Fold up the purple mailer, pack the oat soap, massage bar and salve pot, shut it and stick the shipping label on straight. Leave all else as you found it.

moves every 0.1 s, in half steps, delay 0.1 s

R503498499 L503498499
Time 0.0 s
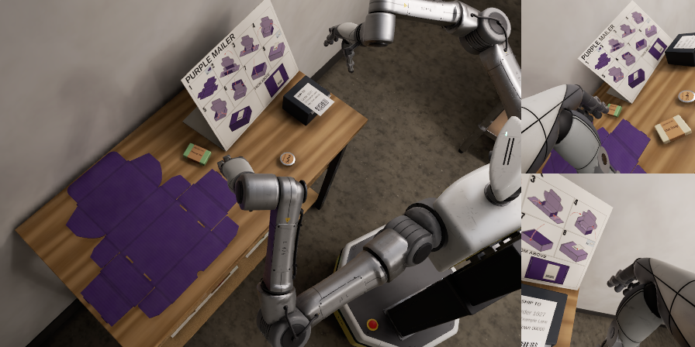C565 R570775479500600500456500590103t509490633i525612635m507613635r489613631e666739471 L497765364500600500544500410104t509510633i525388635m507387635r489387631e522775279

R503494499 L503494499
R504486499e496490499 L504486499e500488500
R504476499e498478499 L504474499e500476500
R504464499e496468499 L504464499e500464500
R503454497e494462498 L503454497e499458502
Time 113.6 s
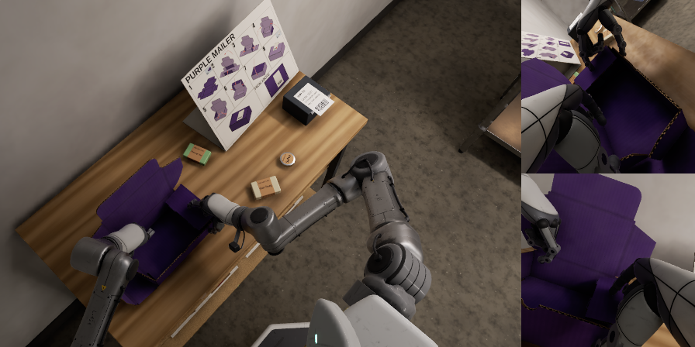C565 R466811357451587499436465568049t512507634i516598635m507547580r489543571e586780379 L422802332484599502437491423031t514482623i516417624m507453580r489456571e409762228

Ri500468497 L467438434502502475500
L453462419503502473500
Ri500467497 L447478413502500475500
Ri501466497 L440496414501500484500e495488427
Rt500500499 L437508418e498486430
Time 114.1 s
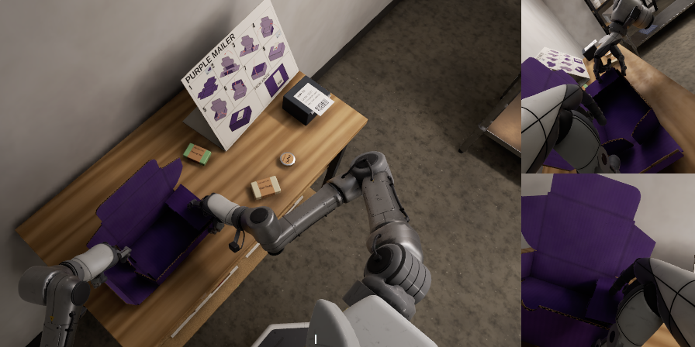C565 R466811357451587499436465568049t511507634i516598635m507547580r489543571e586780379 L411792311503600505435506424031t514482623i516417624m507453580r489456571e406757208

L437516424
Rt500501499 L445516433501500498500
Ri500466496 L467510459
L490504486
hold
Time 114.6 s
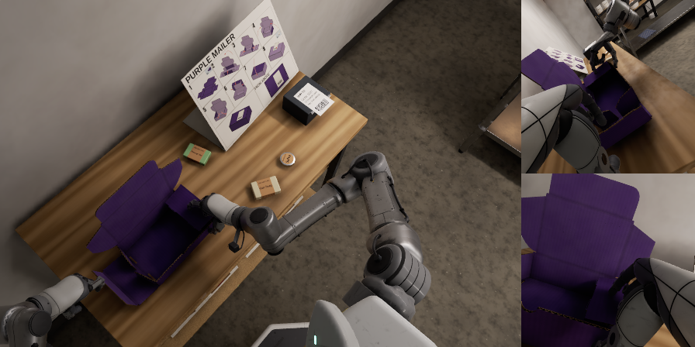C565 R466811357451587500436465568048t512507633i516596635m507547580r489543571e586780379 L399796298505600506435508424031t514482623i516417624m507453580r489456571e406756196

Rt500501501i501467496
hold
Rt500502501
Rt500498501i500470498 L501506498506500496500
Rt499497501i499471499 L499518491515500486500
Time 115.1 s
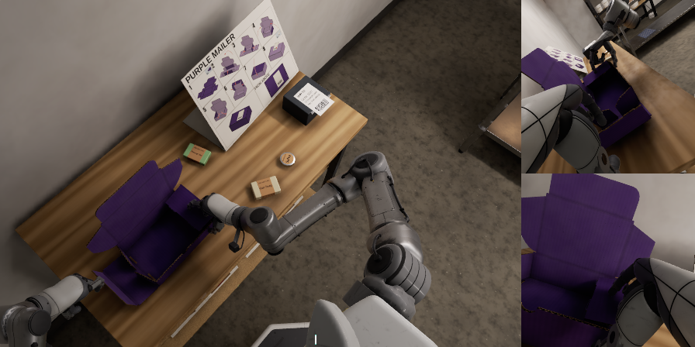C565 R466811357451587499436465568049t511507634i516596635m507547580r489543571e586780379 L399796298505600506435508424031t514482623i516417624m507453580r489456571e406756196

Rt499496500i499472499 L496530486524500479500
Rt500498500 L492532485527500475500
Ri500473498 L493536489527500475500
L496540492527500477500
L499544496527500477500
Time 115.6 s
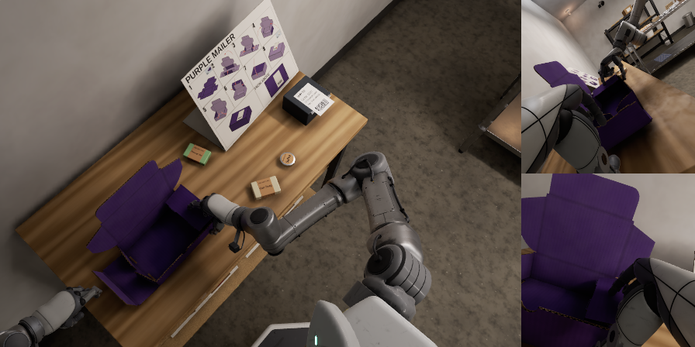C565 R466811357451587500436465569052t511503634i516597636m507547580r489543571e586780379 L398804295524593528440537429031t514482623i516417624m507453580r489456571e411766191

Ri499474499 L503546499527500477500
L504546501527500477500
L506546506527500477500
Ri499475498 L518540521527500477500
L538534544524500479500e525546546
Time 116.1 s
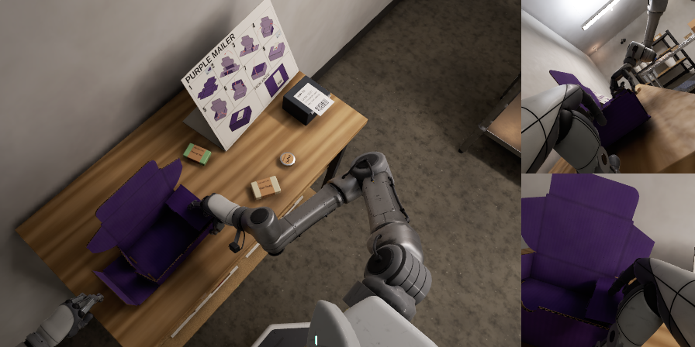C565 R466811357451587500436465569053t511503634i516597636m507547580r489543571e586780379 L399815296542576550451565442031t514482623i516417624m507453580r489456571e419781194

L547522556521500482500
Ri498476499 L545510553517500487500
L538500543515500488500
Ri498477499 L533502534513500487500
L526502528512500489500
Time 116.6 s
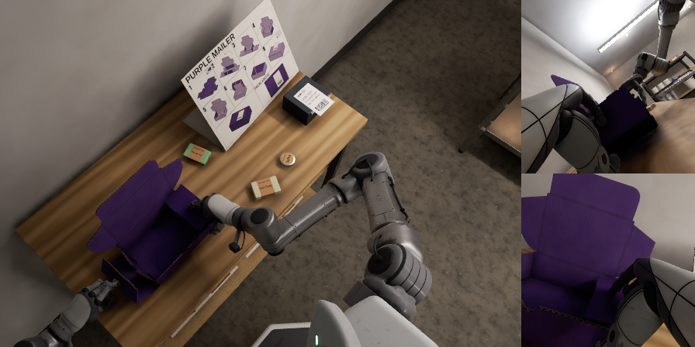C565 R466811357451587500436465569053t511503634i516597636m507547580r489543571e586780379 L409818308552559562462581455029t514481623i516418623m507453580r489456571e425792204

Ri499477499 L523504525509500492500
L520500522
L517494518
Ri499478499 L516486516t500503500
L514480515t500501500i500499501
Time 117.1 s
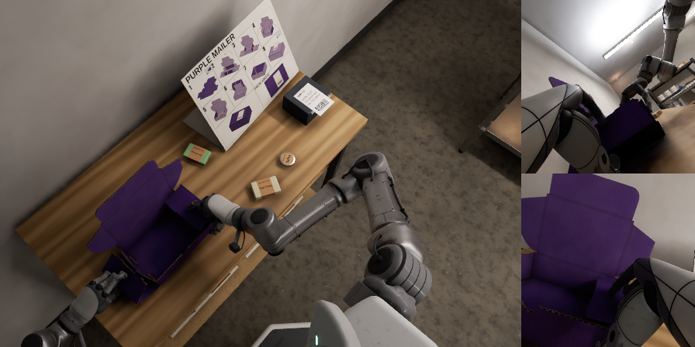C565 R466811357451587499436465569053t511503634i516597636m507547580r489543571e586780379 L414816314555554564465584459030t514481623i516417623m507453580r489456571e428795208

L516476516i500499501e494494500
L517476518497500501500i500499501
Ri499479499 L514480515t500498500
L508490509t501497500
Lt501496500
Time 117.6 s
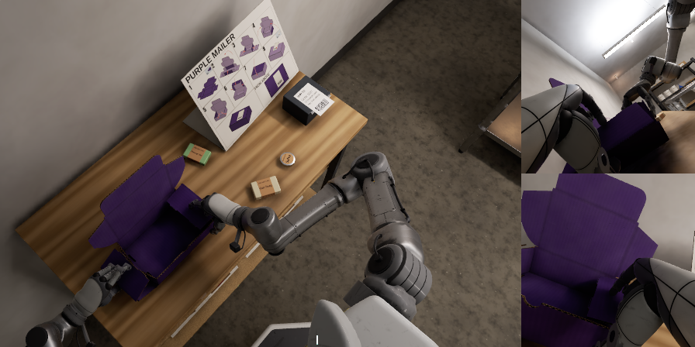C565 R466811357451587500437464569053t511503634i514598635m507547580r489543571e587780379 L417811318555555564465584458033t514484623i516416624m507453580r489456571e427794207

Ri501479499
Lt501496500
Ri502479500 L497504497
L488510485503500499500i500501499
L482516477t501496499
L479520474i500502499
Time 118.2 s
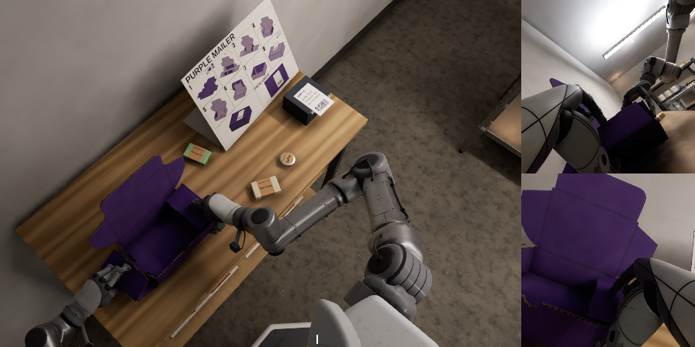C565 R466811357451587500437465569053t511503634i516598635m507547580r489543571e586780379 L416812316555554564465584459031t514482623i516416624m507453580r489456571e427794207

L482518477
L486510485
Ri499479501 L492500491t500500501
L499494497t500502501
Ri498480501 L505494504
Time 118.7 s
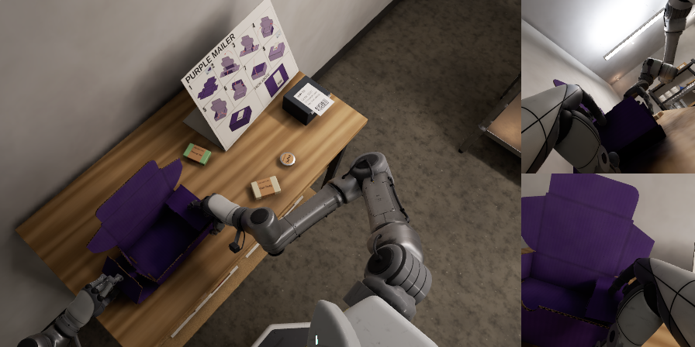C565 R466811357451587499437465569053t511503634i517598635m507547580r489543571e586780379 L412815311555553565465585460028t515479622i516417623m507453580r489456571e427794206

Ri498480500 L508494509t500502500
L511490512
L511484512
Ri498481499 L510480514i500499501
Ri498481499 L513476517497500501500
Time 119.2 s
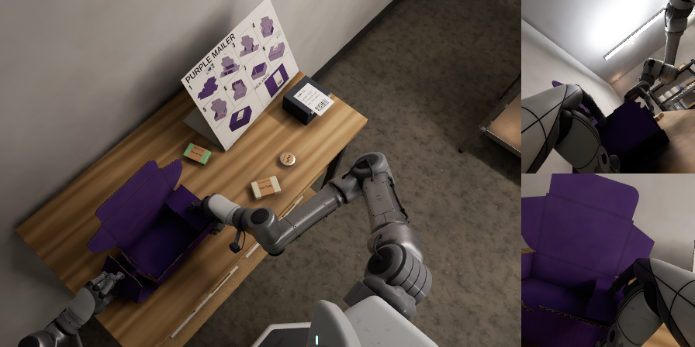C565 R466811357451587500437465569053t511503634i517598636m507547580r489543571e586780379 L413813312555553564465585459031t514483622i516418623m507453580r489456571e427794206

L516476520497500503500e490488499
L521478524496500505500t501495500
L525480527494500506500t501494501i500499500
Ri500481500 L528482530491500508500t501492501
L523488525492500506500t501491501
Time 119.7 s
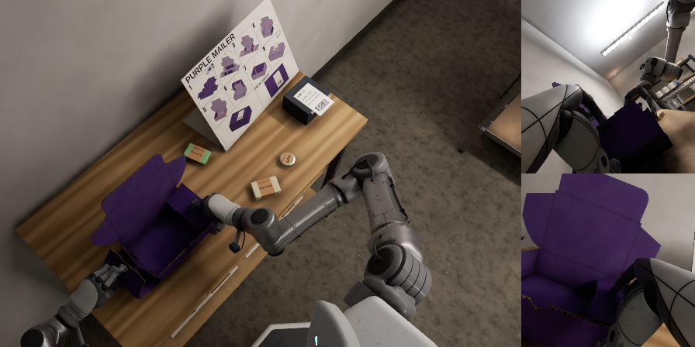C565 R466811357451587500437465569053t511503634i515598635m507547580r489543571e586780379 L417807317552559561462581455035t514486622i516417624m507453580r489456571e424791205

Ri500482500 L513494513497500503500t501493500
hold
Lt500499500
Ri498483500 Lt500501500
L506498508497500501500
